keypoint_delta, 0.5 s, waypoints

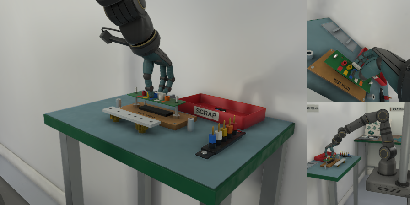R 9 146 613, -3 100 4, 72 -1 69, 23, tips 13 21 104, 20 57 106, 6 57 105. Base. Camera 206, 0 27 96, 100 0 0

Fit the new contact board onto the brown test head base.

R499514501512499509491500489t500507499i500497499m500496499 B500500500
